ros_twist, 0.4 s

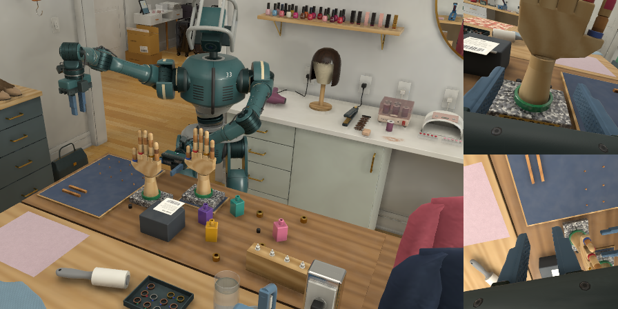R 499 -479 372, 0 0 -100, -88 48 0, 29. L 443 -198 103, 88 -48 -3, -48 -88 0, 86. Base. Camera 2016 -13 960, -89 5 -45, 4 100 3

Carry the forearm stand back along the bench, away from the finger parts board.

right_twist: {linear: {x: 0.000, y: 0.000, z: 0.000}, angular: {x: 0.00, y: 0.00, z: 0.00}}
right_gripper: {position: 0.029}
left_twist: {linear: {x: 0.098, y: -0.056, z: 0.002}, angular: {x: -0.01, y: 0.00, z: 0.00}}
left_gripper: {position: 0.068}
cmd_vel: {linear: {x: 0.000, y: 0.000}, angular: {z: 0.000}}
